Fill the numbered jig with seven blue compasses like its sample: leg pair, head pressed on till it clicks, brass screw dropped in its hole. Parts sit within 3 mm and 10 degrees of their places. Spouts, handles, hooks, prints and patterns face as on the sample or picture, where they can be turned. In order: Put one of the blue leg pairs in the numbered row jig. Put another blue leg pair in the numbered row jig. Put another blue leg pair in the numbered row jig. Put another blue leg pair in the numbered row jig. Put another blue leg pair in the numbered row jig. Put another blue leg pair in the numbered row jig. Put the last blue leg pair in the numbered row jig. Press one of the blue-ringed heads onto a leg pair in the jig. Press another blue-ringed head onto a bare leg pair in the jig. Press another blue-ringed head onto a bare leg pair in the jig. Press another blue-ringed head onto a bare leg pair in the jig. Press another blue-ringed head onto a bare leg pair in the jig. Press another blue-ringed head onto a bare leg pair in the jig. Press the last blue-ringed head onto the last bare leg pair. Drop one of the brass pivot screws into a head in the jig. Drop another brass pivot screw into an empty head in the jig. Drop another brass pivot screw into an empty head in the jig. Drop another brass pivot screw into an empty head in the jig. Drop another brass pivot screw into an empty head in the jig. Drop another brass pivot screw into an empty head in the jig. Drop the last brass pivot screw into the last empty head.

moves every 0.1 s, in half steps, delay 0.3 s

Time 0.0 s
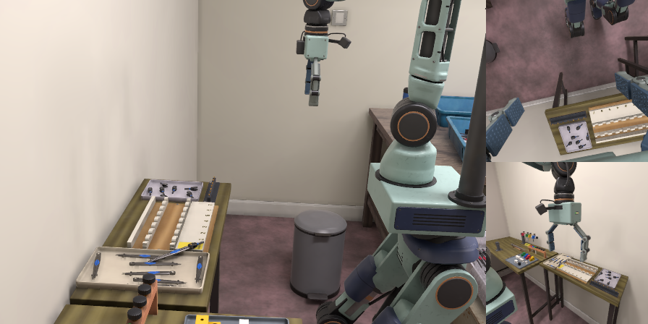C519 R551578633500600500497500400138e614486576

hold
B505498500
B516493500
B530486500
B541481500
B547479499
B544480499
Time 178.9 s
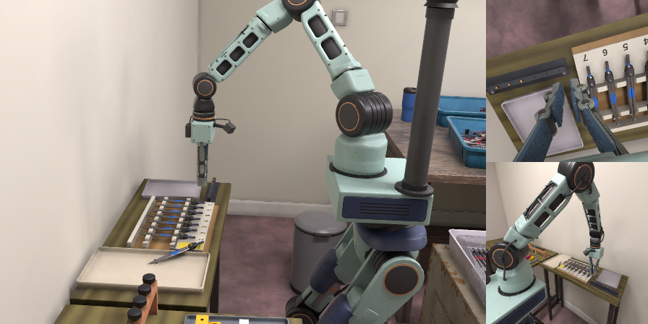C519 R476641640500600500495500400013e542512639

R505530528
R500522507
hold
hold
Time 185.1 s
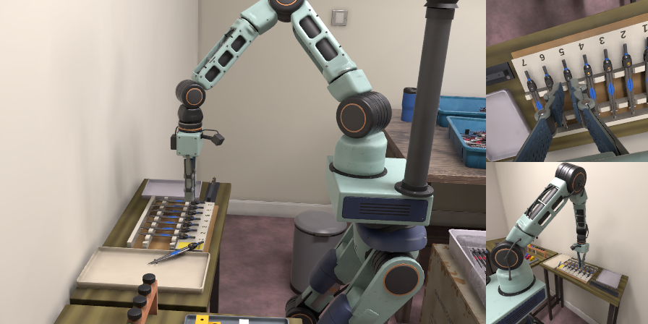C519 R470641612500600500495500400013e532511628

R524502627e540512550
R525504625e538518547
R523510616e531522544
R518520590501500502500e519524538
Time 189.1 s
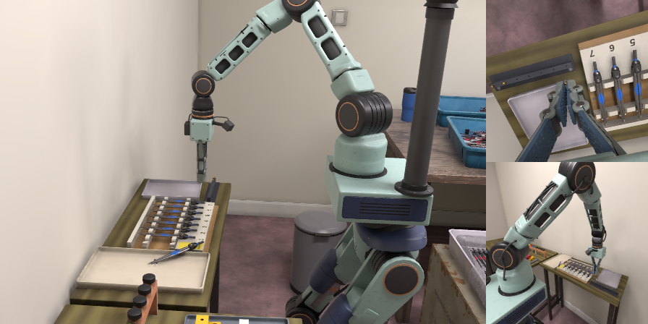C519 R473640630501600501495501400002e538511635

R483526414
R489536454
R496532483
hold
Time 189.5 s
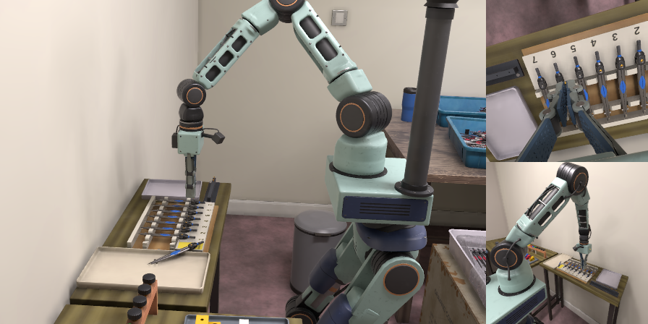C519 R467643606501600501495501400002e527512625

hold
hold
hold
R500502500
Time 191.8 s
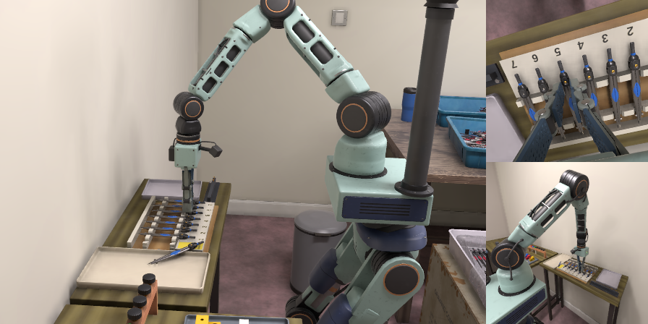C519 R467648605500600501495501400013e525514625

R520484604e545498549
R521496620e545508556
R524500623e541510552
R525500622e539512548
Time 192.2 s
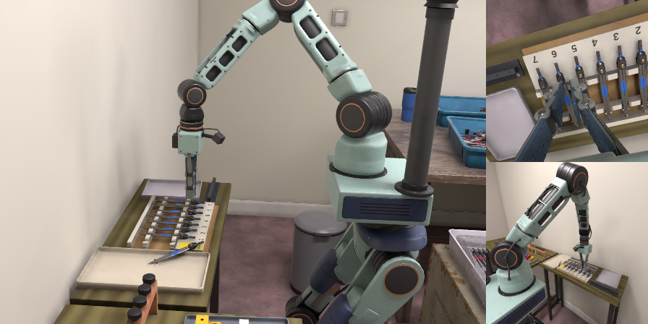C519 R470641617500600501495501400013e534511631

R526500619e538516547
R523506619
R523512611
R518520588
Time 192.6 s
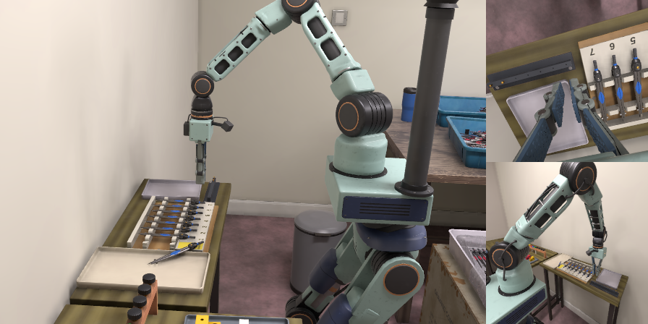C519 R475641644500600500495500400013e543514643

R510532552
R502530520
hold
hold
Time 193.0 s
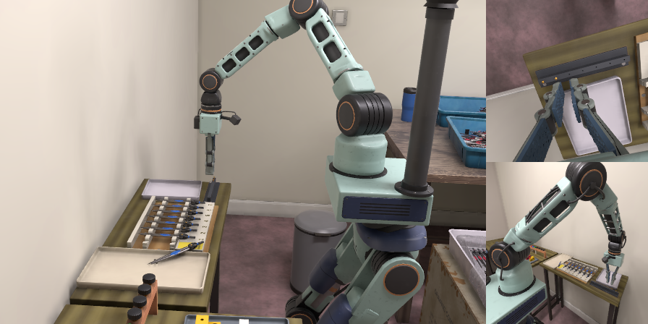C519 R480644665500600499495499400013e546520650

hold
R500500500
R500508500
R500520500
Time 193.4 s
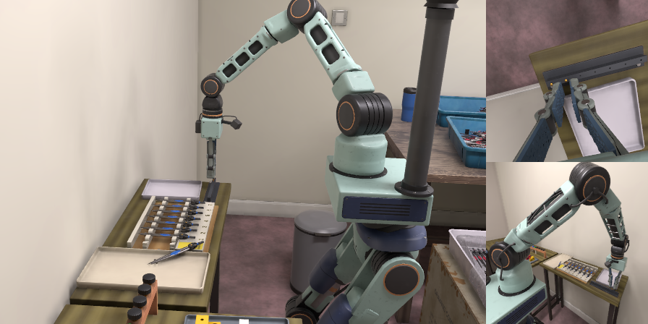C519 R480647666500600500495500400013e546521651

R500522500
hold
R500502500
hold
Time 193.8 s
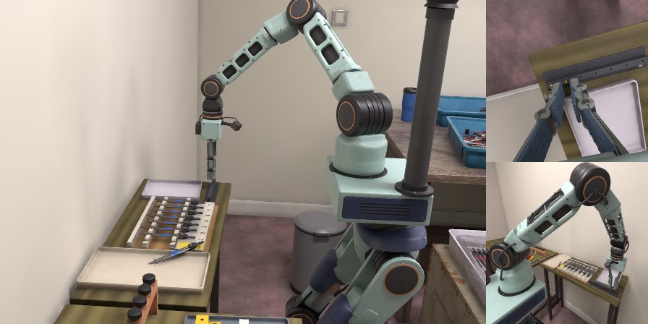C519 R480650666501600500495500400013e544523651

hold
R500500500500500500487
hold
hold
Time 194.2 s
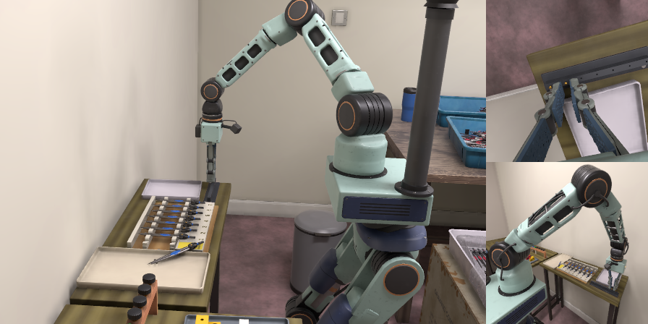C519 R480650666500600500495500400013e544523651

hold
hold
hold
R500494500
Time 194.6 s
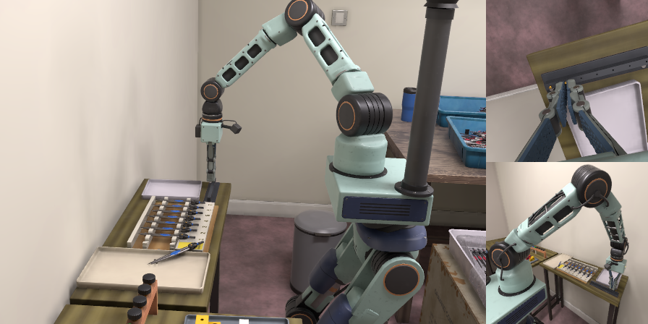C519 R480650666500600500495500400003e544523651

R500486500
R499470496e515486497
R497450490
R492450461
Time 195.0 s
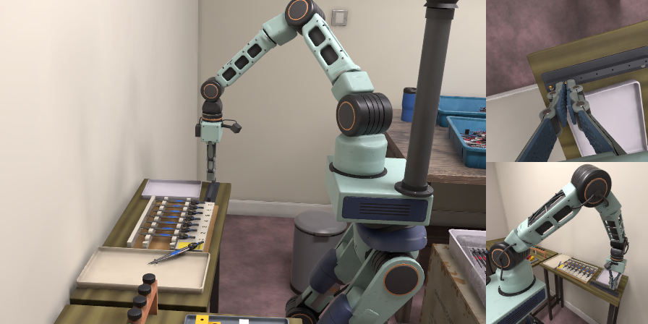C519 R480649666500600500495500400002e545522651

R481472418
R473490389
R472496380e464482457
R475500385e465488461
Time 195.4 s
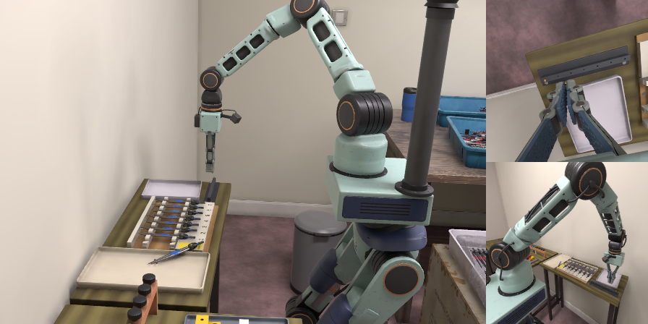C519 R478640657500600500495500400002e546516646

R473502382e463490458
R473506386e458496458
R475516393e453504462
R482528422e459512473
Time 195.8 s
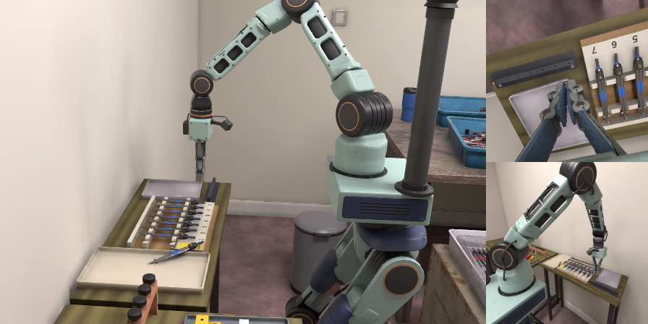C519 R471640632500600501495501400002e537512636

R490536455e466518487
R497530485
hold
R500502500
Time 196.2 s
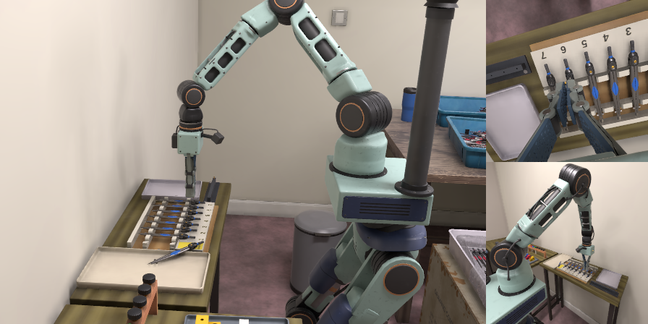C519 R467645614501600501495501400002e528514629

hold
hold
hold
R500502503
R498502504
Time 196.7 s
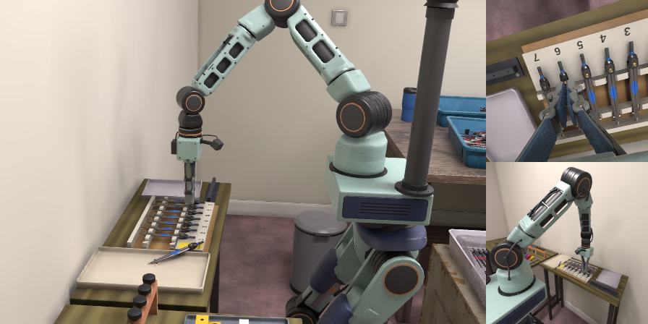C519 R467647614500600501495501400002e527515629

R498502501
R500504500
R500506500
R500508500
R500508500
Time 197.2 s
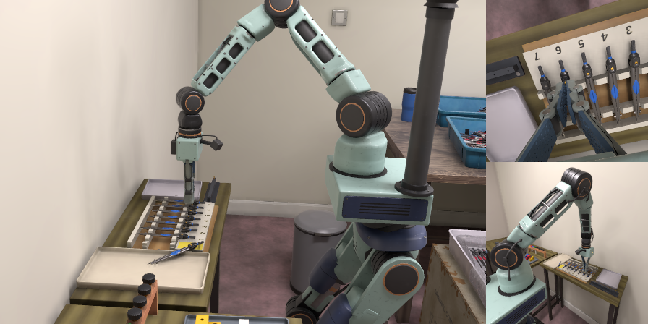C519 R467648614500600500495501400002e527516630

hold
hold
hold
R500500500500500500510
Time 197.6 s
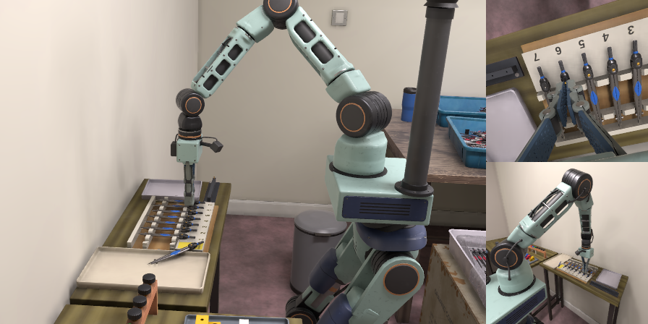C519 R467649614500600501495501400002e526516630

R500500500500500500507
hold
hold
R500492500
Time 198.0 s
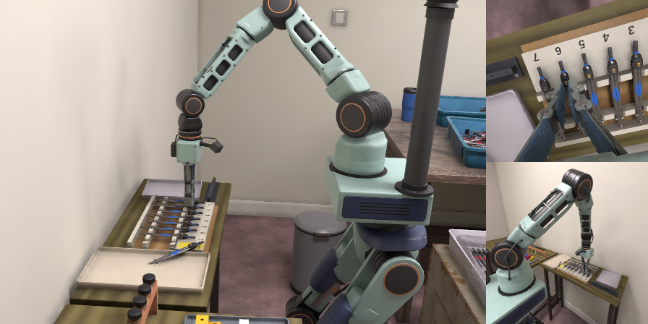C519 R467649614500600501495501400013e526516630

R500478500
R502468513
R508462539
R515468570
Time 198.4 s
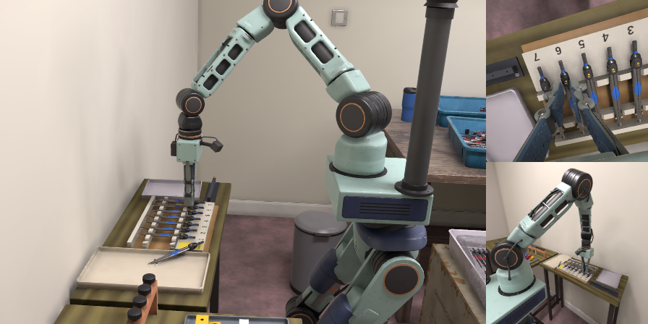C519 R467647614500600501495501400013e527515629

R521482598e545500542
R524496613e543510550
R526502619e540514550
R526500616e537514545
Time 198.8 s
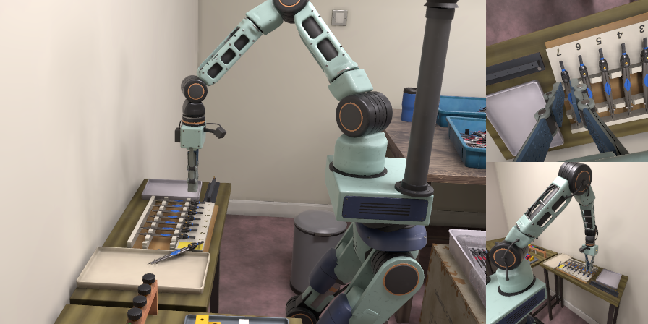C519 R470641628500600501495501400013e535513635

R526500619e537518545
R525504615
R523514609
R519522585
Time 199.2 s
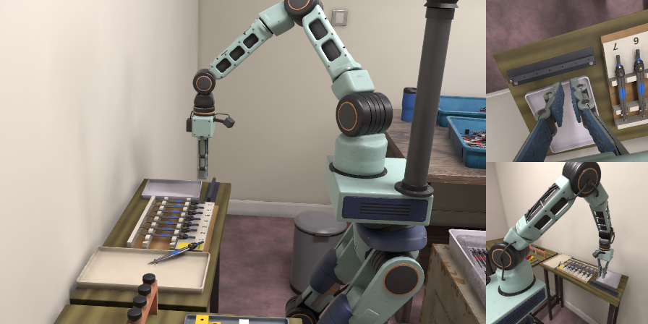C519 R476641654500600500495500400013e544516645

R511532551
R504528519
R500514503
R500502500
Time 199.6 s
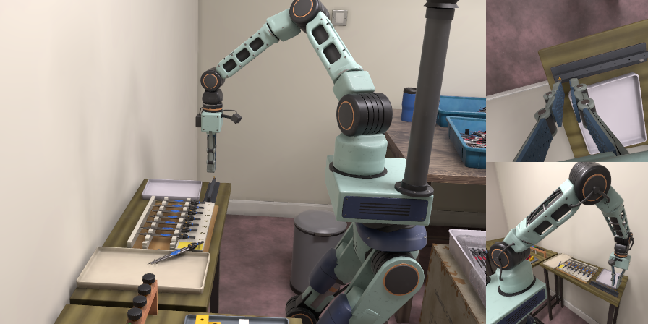C519 R480645672501600499495499400013e547522653

hold
hold
R500514500
R500524500
R500518500
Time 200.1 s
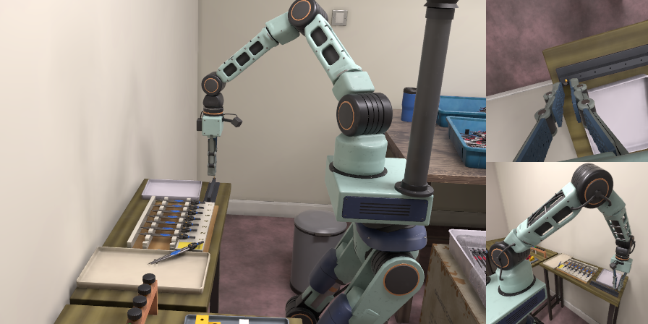C519 R480647673500600500495500400013e547523653

hold
R500500500
hold
hold
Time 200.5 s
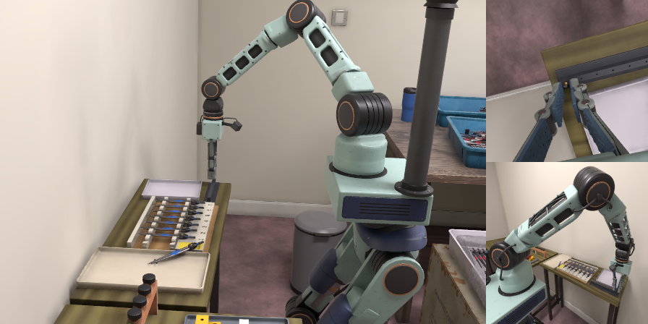C519 R480650673500600500495500400013e545525654

hold
R499500498
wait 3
R500500500500500500487
hold
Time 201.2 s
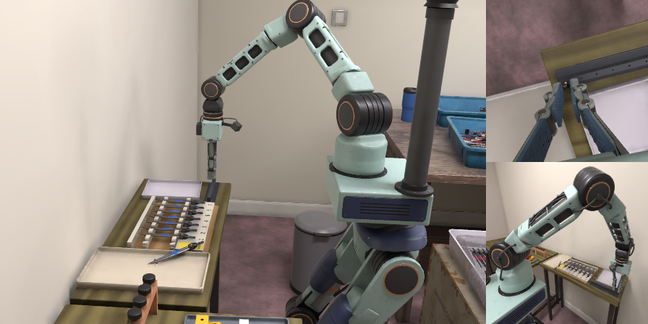C519 R480650672500600500495500400013e545525654

hold
hold
hold
hold
R500496500
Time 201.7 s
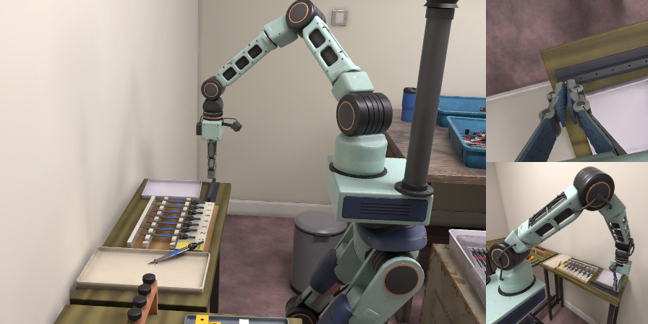C519 R480650672500600500495500400003e545525654

R500488500
R500472497
R499452496e520476491
R492452469
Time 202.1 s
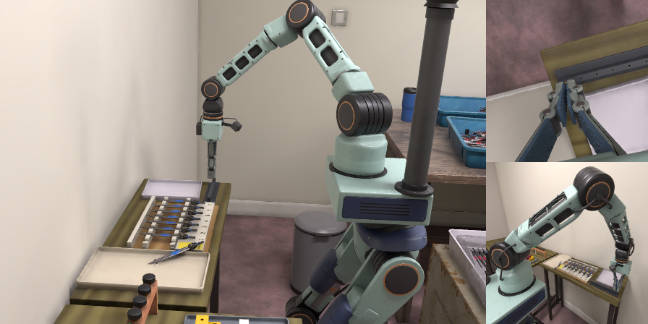C519 R480650672500600500495500400002e546524653

R482470427
R472486395
R472496388
R472500385e468484462
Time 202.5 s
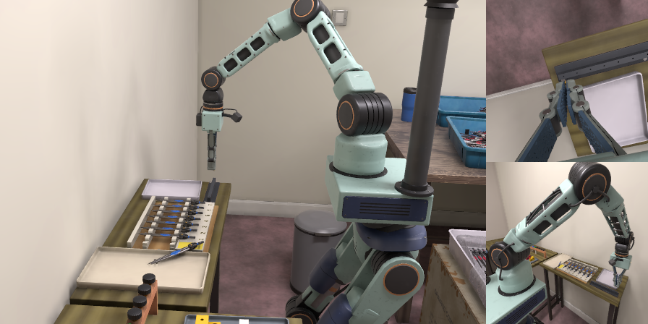C519 R479641667500600500495500400002e547518649

R472500385e467490464
R474506394
R474518398
R480530421
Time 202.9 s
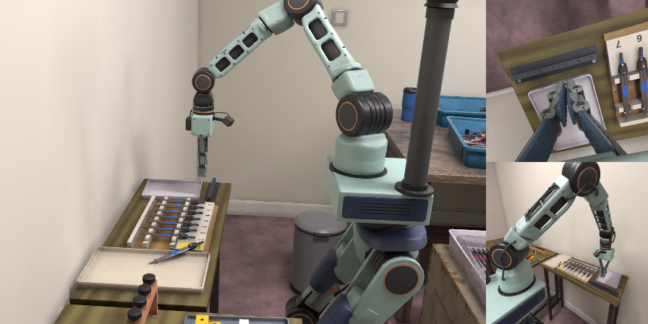C519 R472640643500600501495501400002e539514639

R492536457
R498528487
R499512498
hold
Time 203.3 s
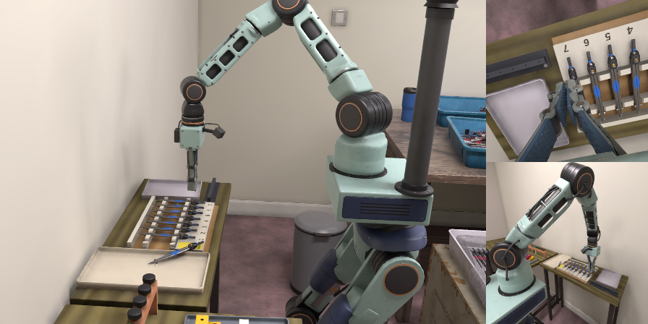C519 R468645623501600501495501400002e530515633

hold
hold
R500502500
R498504501
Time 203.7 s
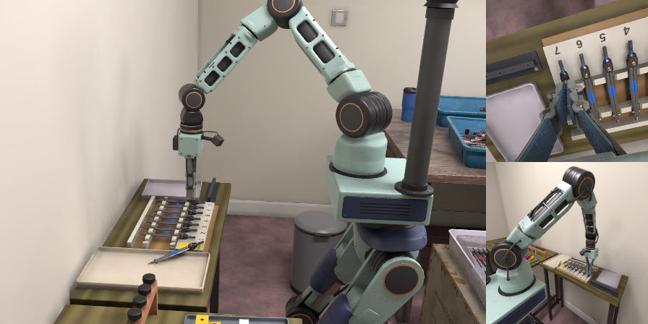C519 R467647623500600500495500400002e529516633

R498506501
R500506500
R500508500
R500508500
R500506500
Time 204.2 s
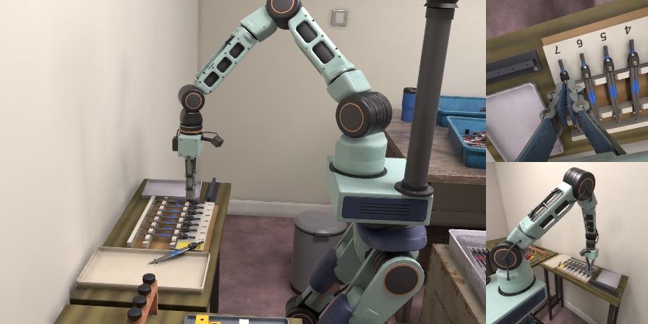C519 R467648623500600500495501400002e529517633

hold
hold
hold
R500498500500500500520
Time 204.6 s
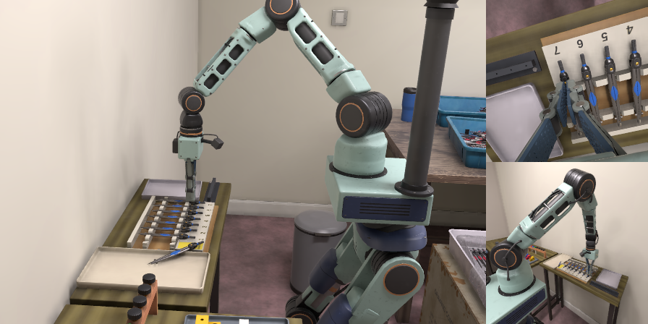C519 R467650623500600501495501400002e528517633

hold
R500498500
hold
hold
hold
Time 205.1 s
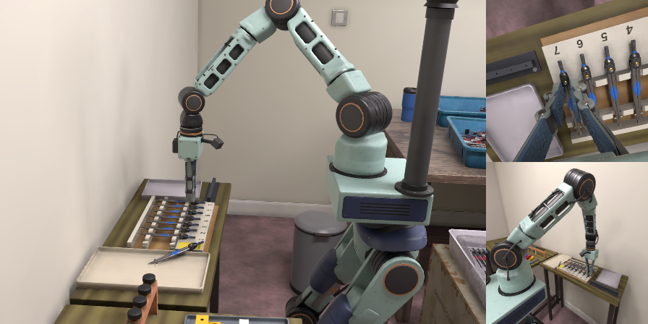C519 R467649623500600501495501400026e528517633

R500494500
R500482500
R500464497e519484499
R501446494e528474495
R503428480e534464483
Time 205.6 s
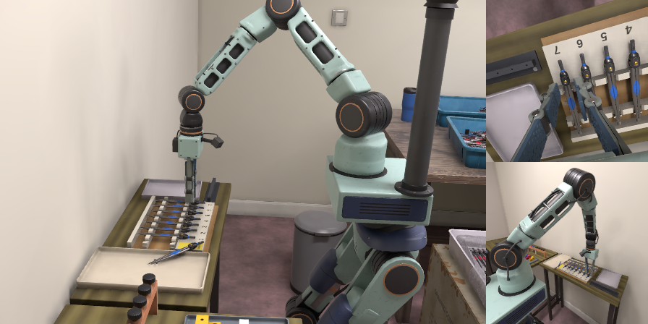C519 R467647623500600501495501400026e529516633

R507416458
R510416441
R511426433
R510444441
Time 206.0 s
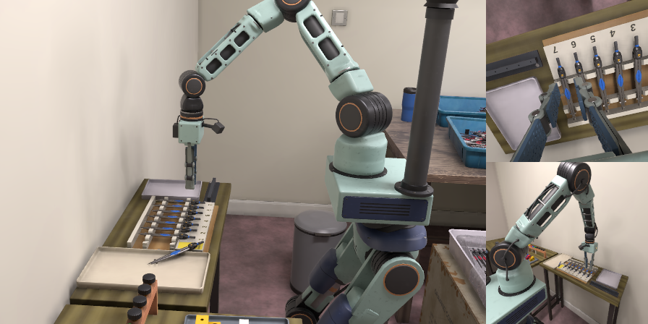C519 R468630616500600501495501400026e536508629

R507462458
R505480477497500500500
hold
hold
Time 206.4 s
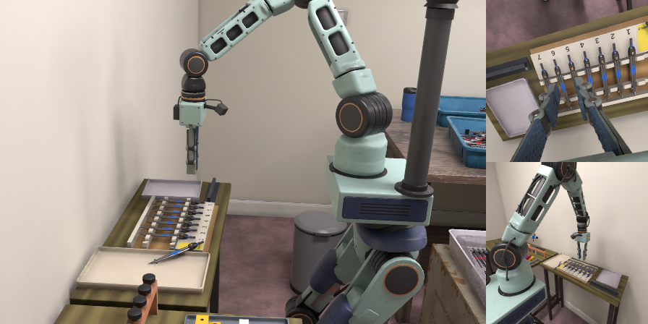C519 R470619605500600501495501400026e542501620

R498500501
hold
R500500500
hold
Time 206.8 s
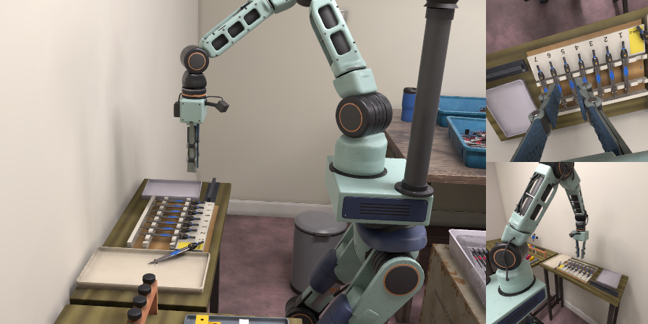C519 R470618605500600500495500400026e542501620

hold
hold
hold
hold
